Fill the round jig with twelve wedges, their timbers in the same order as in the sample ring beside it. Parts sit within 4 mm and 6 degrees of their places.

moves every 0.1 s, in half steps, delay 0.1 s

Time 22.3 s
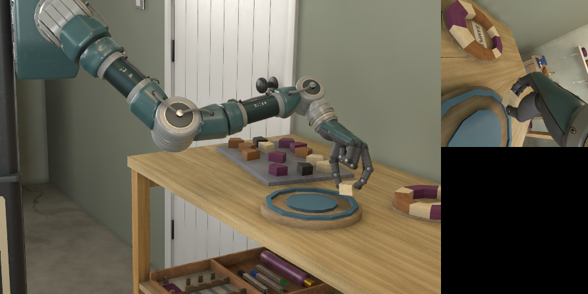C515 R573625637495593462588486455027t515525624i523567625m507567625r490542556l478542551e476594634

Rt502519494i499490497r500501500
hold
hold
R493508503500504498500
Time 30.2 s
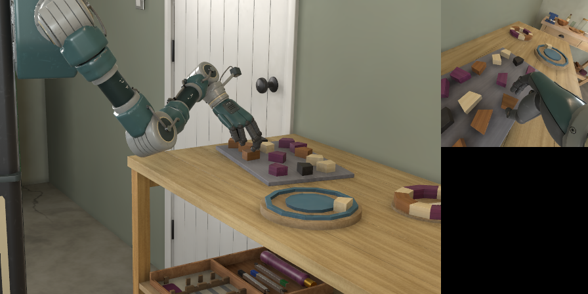C515 R521632745529593523562500422038t515521624i524573625m506574625r490540566l478539560e459611680

R501520504t500499500i500499500m500499500l501500500
R498512502i500501500
R498506502i500501501
hold
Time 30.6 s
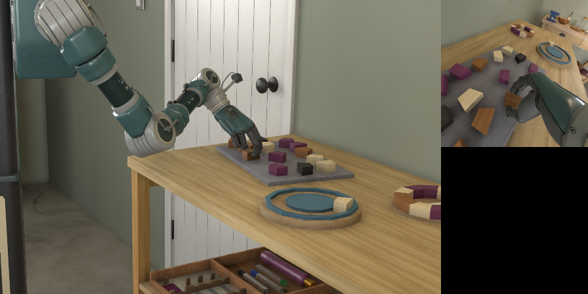C515 R522636746529593523563500422036t515521624i524573625m506573625r490540566l479539559e458612681

R498500502
hold
Rt500505500i500494500m500495500
hold
Ri500494499m500495500
Rt500499500i500498499m500498500
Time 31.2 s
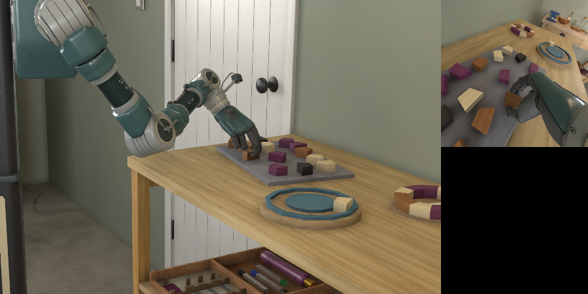C515 R522636746529593523563500422031t515523624i523569626m506569625r490540566l479539560e458612681

Rt501507499i500496499m500497499r500500499l500500499
Rt501515496i499493498m500494497r500500497l500500498
Rt502521494i499490498m499492497l501500497
Rr500500497
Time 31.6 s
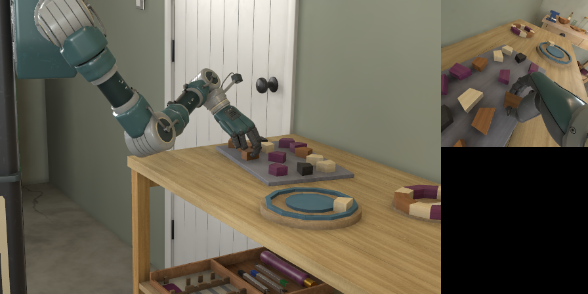C515 R522636746529593523563500422028t515524624i524567625m507568625r490540565l479539559e458612681

Ri499489497m499491497r500500497l501501497
Rm500491497
Rr500500497l500500498
Rr500501497l500500498
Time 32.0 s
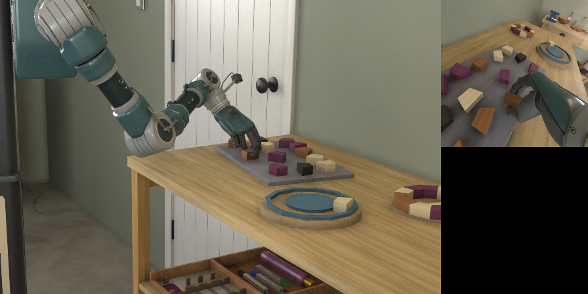C515 R522636746529593523563500422027t515526624i524567625m506568625r490540561l479540555e458612681

hold
R498498500r500501498l500501498
R498490500
R498480500r500501498l500501498
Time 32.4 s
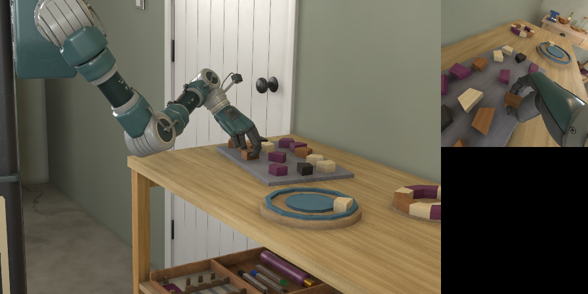C515 R522636746529593523563500422027t515525624i524567625m506568625r490541558l479540553e458612681

R498466502e523486499
R498458498e534480493
R510460473r499501499l500501499e532484474
R518470442498502498500e521494455
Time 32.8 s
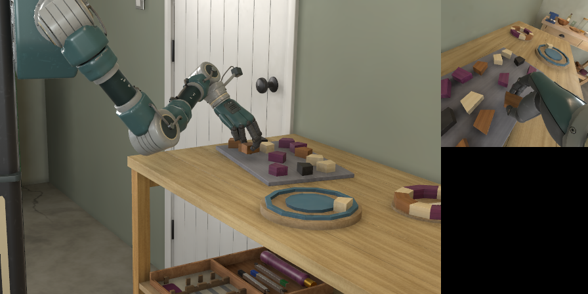C515 R522630746529593523563500422027t515525624i524567625m506568625r490541557l478541551e462610680

R528478414496504497500e516502434
R533484397496504497500e514504421
R537488387496504497500e507504416
R537490387496504497500e496506420
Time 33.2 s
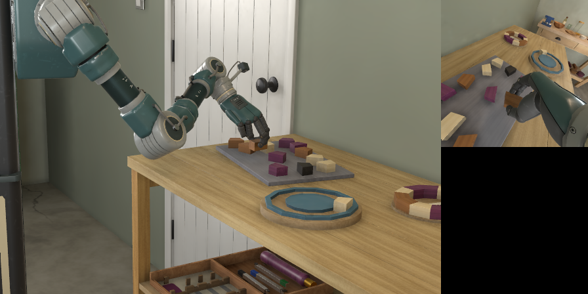C515 R528625731531593521561498421027t515525624i524567625m506568625r490542556l478542551e465610668

R537492389496504497500e494502421
R537494389496504497500e496496420
R537496389496504497500e496490418
R537496389496504497500e494488419
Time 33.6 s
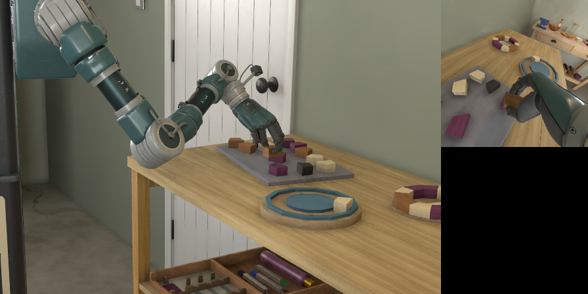C515 R536624708533593519559495419027t515525624i524567625m506568625r490542556l478542551e465610652

R535498389496504497500e492486421
R535498387495504497500e491482425
R537498387495504497500e489480426
R537498389496504497500e488476430
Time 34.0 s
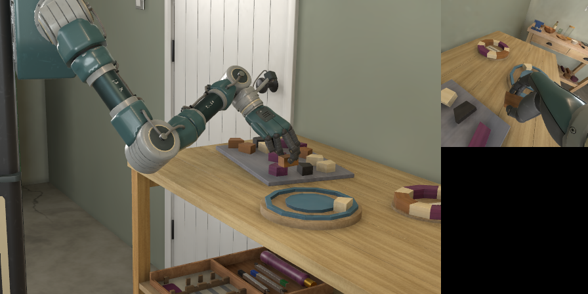C515 R544624685534593515557493418027t515525624i524567625m506568625r490542556l478542551e463607636

R537498389496504497500e487476434
R537500389496506497500e486474438
R537500389496504497500
R535502389496504497500
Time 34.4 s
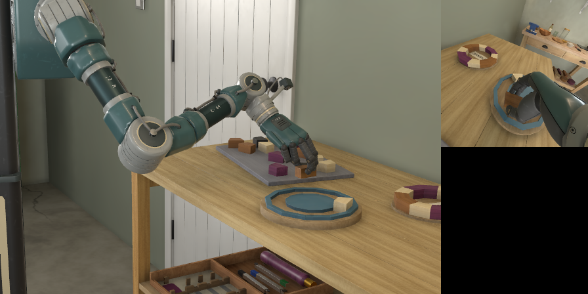C515 R553624662536592512554490417027t515525624i524567625m506568625r490542556l478542551e461602622

R534502395496504497500
R530502404496504497500
R526502422496504497500e494476468
R521504437
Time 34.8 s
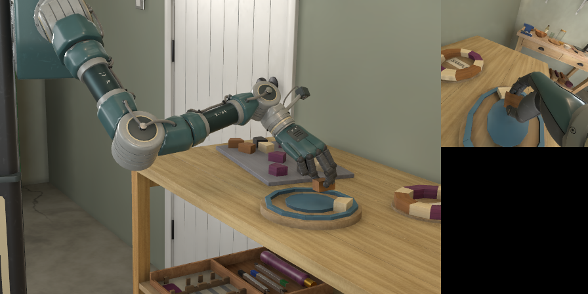C515 R560625640538592509552487415027t515525624i524567625m506568625r490542556l478542551e458598613

R513504456
R508504469
R504502482498502498500
R500502490
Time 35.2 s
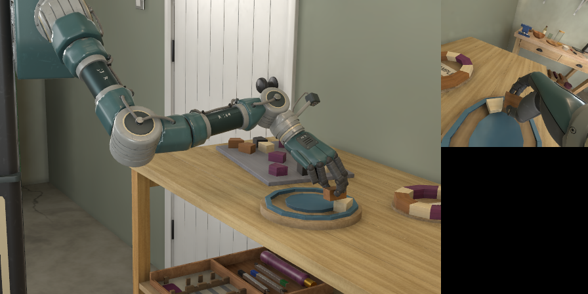C515 R564626630538592508551486415027t515525624i524567625m506568625r490542556l478542551e458595609

hold
R498500500
hold
hold
hold
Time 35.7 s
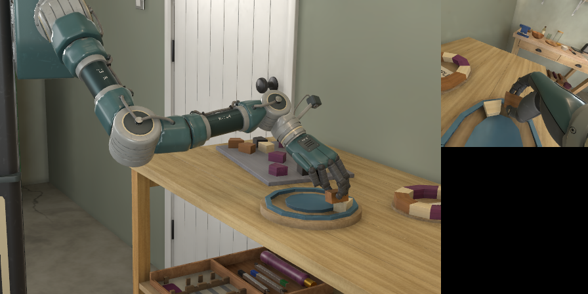C515 R565627628539592507550485415027t515525624i524567625m506568625r490542556l478542551e457595609

hold
hold
hold
R497496504
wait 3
R496510499
R496520499
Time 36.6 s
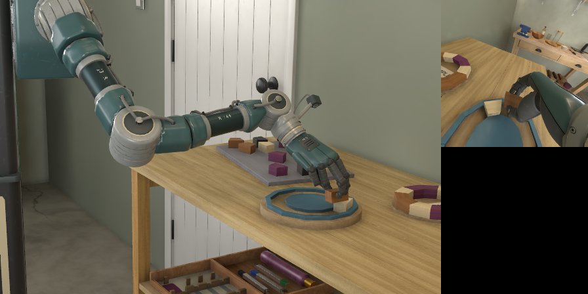C515 R565626629539592507550485415027t515525624i524567625m506568625r490542556l478542551e458595609

R495526503
R494522507
R494518511
R494512511
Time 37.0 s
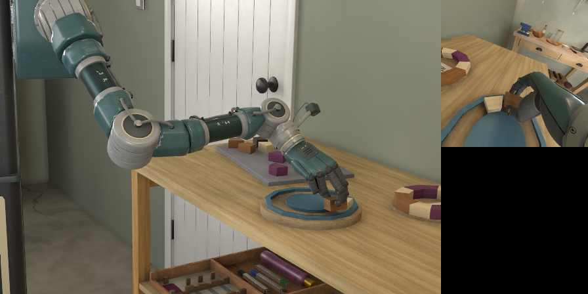C515 R564632629539592507550485415027t515525624i524567625m506568625r490542556l478542551e457596610

R494506511502500500500
R494502509505500503500
R497500504511500506500
R498500500516500509500
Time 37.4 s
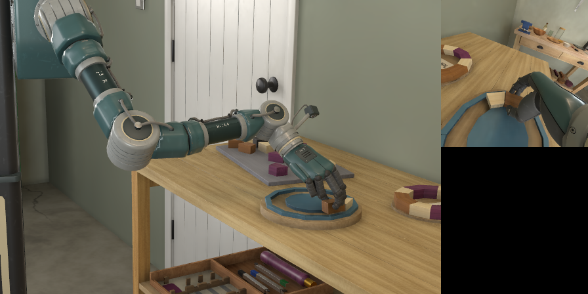C515 R564633631538592509550488414027t515526624i524567625m506568625r490542556l478542551e456597611

R500502498516500509500
R500502498513500507500
R498502500
R498502500t502514497i499492498m500493498r500501500
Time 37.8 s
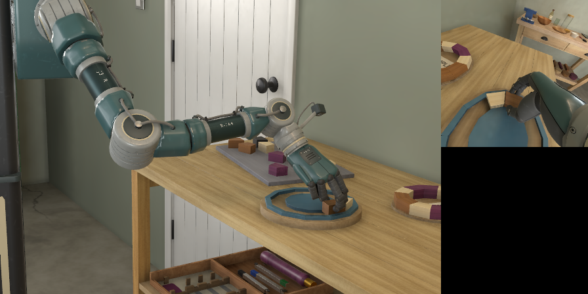C515 R564634630533593518550499414027t515526624i524567625m506568625r490542556l478542551e457597611

Rt501505499i499497499m500498499
Rt500499500i500501500m500501500r500499500
Rt500499500r500499500
Rt500498500i500502500m500502500
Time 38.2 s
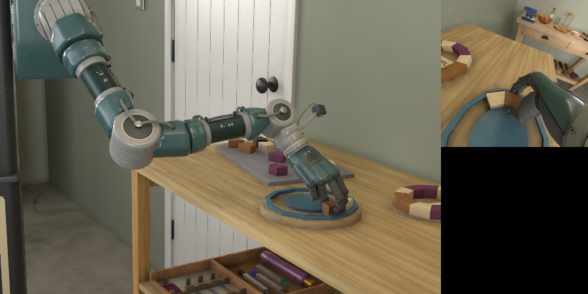C515 R564634630533593519551500414029t515524624i524568625m507569625r490542556l478542551e457597611

Rt500498500i500502500m500502500
Rt500496500i500506500m500505500r500500501l500499501
Ri500505500r500499504l500499503
hold
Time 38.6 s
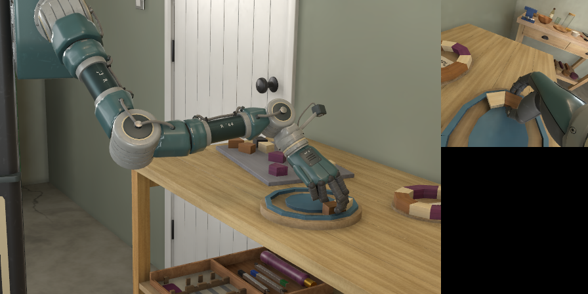C515 R564634630533593519551499414036t515521624i524572625m507573625r490542556l478541551e457597611

Rr500499507l501499506
Rl501500504
hold
Rr500500502l500500502
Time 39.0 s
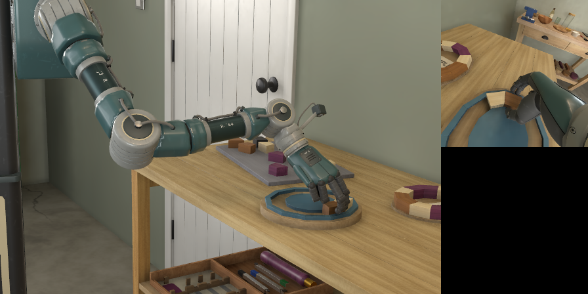C515 R564634630533593519551499414040t515520624i524575625m507575625r490540564l478540557e457597611

Rr500500502
hold
Rl500500501
R498494502t500499500m500501500
R498486502l501499501
R498476502
R498466500
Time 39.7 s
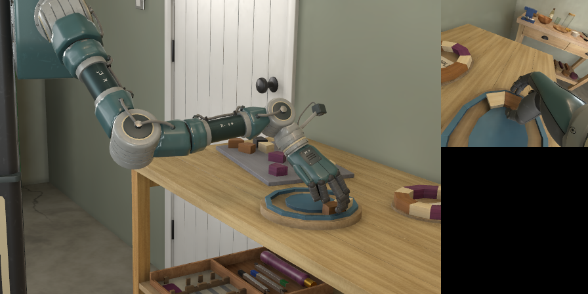C515 R564634630533593519551499414041t515519624i524575625m507575625r490540566l478540559e457596611

R498462512498494502500
R498462530491486502500e515484495
R497468555487476503500
R497472575483470505500
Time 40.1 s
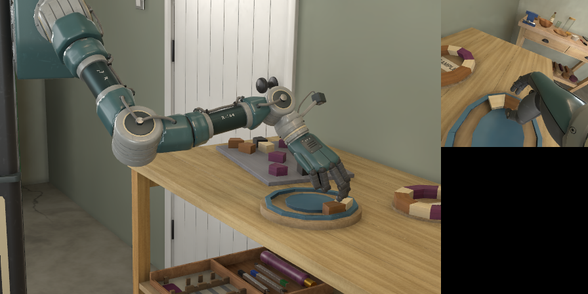C515 R564627632531593518554498416041t515519624i524575625m507575625r490540566l479539559e459594610

R498480587481466504500
R497486593481466504500
R497490593481466502500
R498490591482466500500
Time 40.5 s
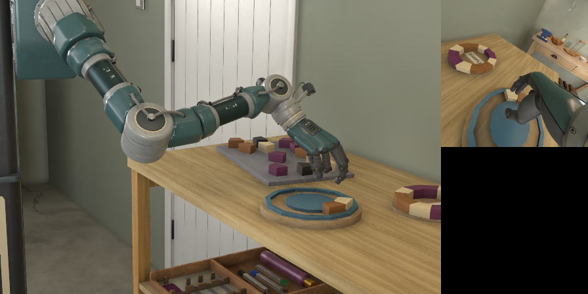C515 R564623648525596512571490430041t515519624i524575625m507575625r490540566l479539559e464594614

R496494591482466500500e525498530
R496494591482466500500
R495494593482464500500
R497496593482464500500
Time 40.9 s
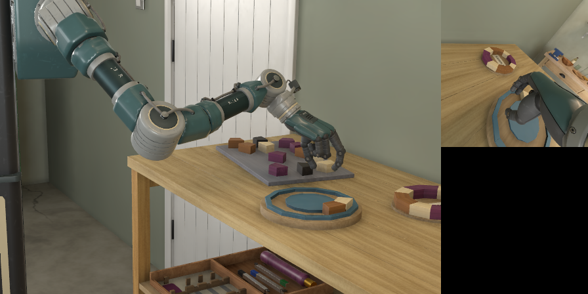C515 R563622666523597504585482451041t515519624i524575625m507575625r490540566l479539559e469594621

R497498593484464501500
R496498591484464501500
R496498591484464501500
R496500591483466503500e528490542
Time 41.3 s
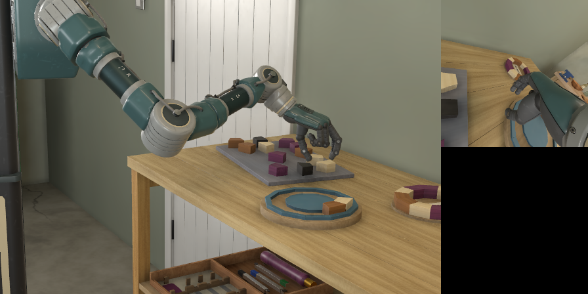C515 R563621684522597497595478476041t515519624i524575625m507575625r490540566l479539559e473595629

R495500593485466503500
R496500591485464503500
R496502591485464503500
R498502589483466505500
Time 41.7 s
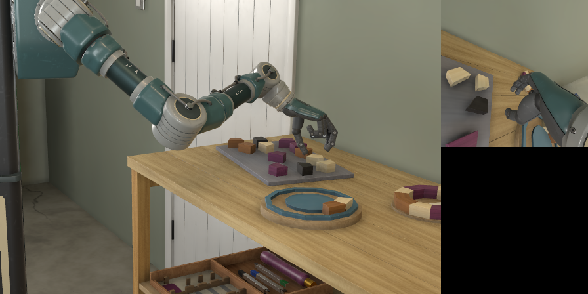C515 R562621703522597491598478502041t515519624i524575625m507575625r490540566l479539559e479593638

R497502593483466505500
R495502593483464505500
R496504591483464505500
R496504591483466505500e522476564
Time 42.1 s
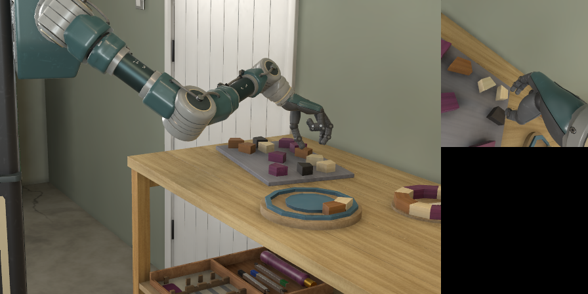C515 R562622721521596484594484528041t515519624i524575625m507575625r490540566l479539559e483591651

R496506591483466505500e521472570
R496508591481466502500
R495510587483468503500
R494512580484470501500
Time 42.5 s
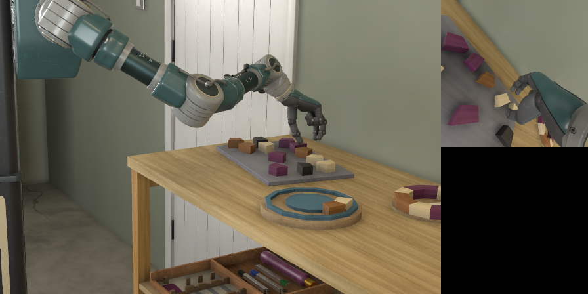C515 R562623738523595477585492552041t515519624i524575625m507575625r490540566l479539559e487586665

R495512566486474499500
R495512552488480500500
R497512534492486500500
R496510520496492499500
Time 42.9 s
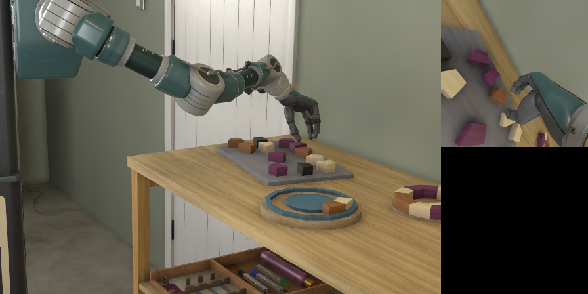C515 R561626752527592471574499567041t515519624i524575625m507575625r490540566l479539559e487582678

R496506507
R495502503500498500500
hold
hold
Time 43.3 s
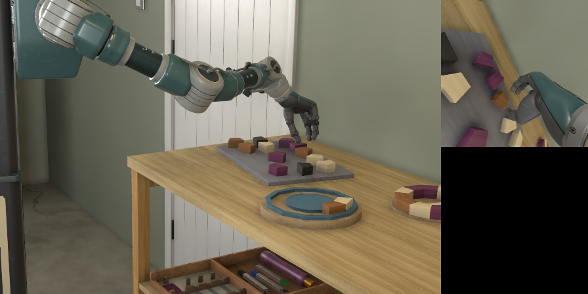C515 R561628755528591471572500570041t515519624i524575625m507575625r490540566l479539559e486582680

hold
hold
Re489514512
Re480528518
Re473532523
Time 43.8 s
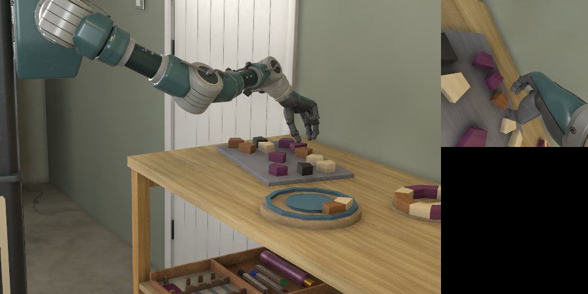C515 R561628755528591471571500570041t515519624i524575625m507575625r490540566l479539559e486582681

R498498502e474528525
Re474524527
Re477520524
hold
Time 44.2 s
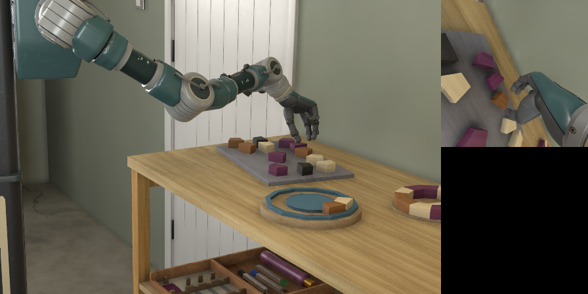C515 R561628755528592471572500570041t515519624i524575625m507575625r490540566l479539559e481589685

hold
hold
R498510502500502498500
R496524501500504498500t500502500i500498500m500498500e504494499
R494534501t501504500e502496498
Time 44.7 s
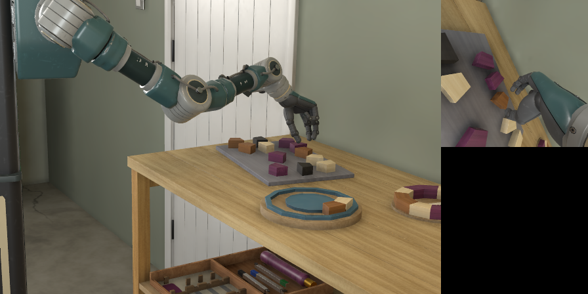C515 R561628755528591471572500570041t515519624i524575625m507575625r490540566l479539559e479590686

R498528500t500501500e502498502
R496526499t500505500i500497500m500498500e496504507
R496518501t500499500i499500500m500499500e498502508
R496512501i500501500
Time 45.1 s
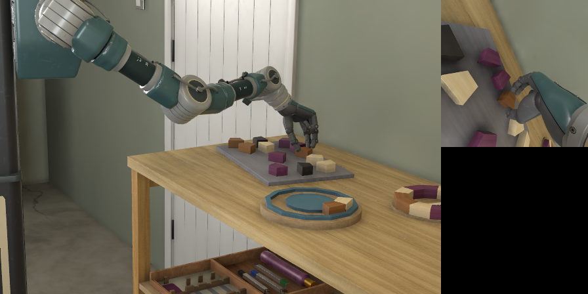C515 R561635755528591470573500569036t515521624i524572625m507573625r490540566l479539559e479591686

R498506502
R498502502
hold
hold
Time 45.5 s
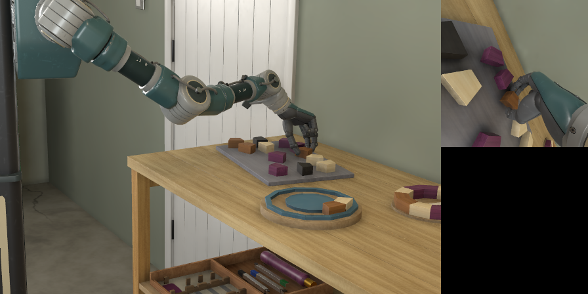C515 R561637755528591471573500569038t515520624i524573625m507573625r490540566l479539559e478591686

Rt500504500i500495500m500495500
hold
Ri500495500m500495500
Rt500503500i500495500m500495500
Ri500498500m500498500
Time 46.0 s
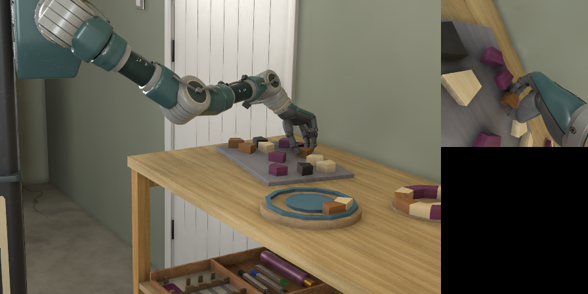C515 R561636755528591471573500569030t515523624i524569625m507568625r490540566l479539559e478591686

Rt501511498i499495499m499496498r500500498l500500498
Rt502519495i499493497m499493496r500500497
Rt502520495i499492498m499492497l501500497
Rt501520495i499490497m500490497r500500497
Rr500500497l501501497
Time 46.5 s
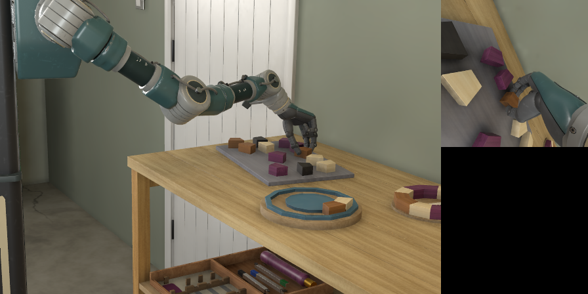C515 R561637755528591471573500569027t515525624i524568625m506567625r490540563l479539557e478591686

hold
Rr500500497l500500498
Rl500500498
Rr500501497l500500498
R496490499
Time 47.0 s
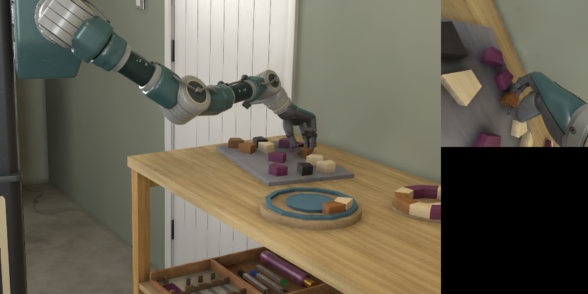C515 R561636755528591471573500569027t515525624i524567625m507567625r490540560l479540554e478591686

R496480499
R498466502r500501498l500501499
R496458497
R495458474498494500500
